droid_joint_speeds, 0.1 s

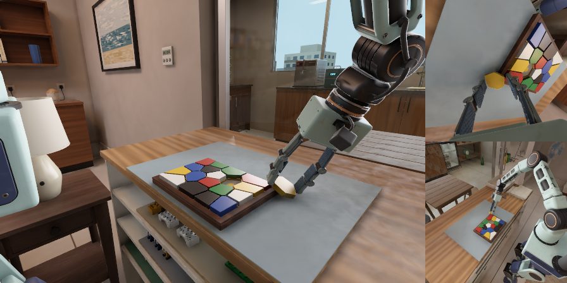R joints 42 59 24 90 5 49 -77, 513 -104 51, -3 47 -88, -72 60 34, 57. Torso joints 416. Base. Camera 105 -328 271, 62 73 -29, 76 -66 -2

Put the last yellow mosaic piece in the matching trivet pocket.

[-0.01, 0.01, 0.00, 0.00, 0.00, 0.00, 0.01, 0.73, 0.000, 0.000, 0.000, 0.00]
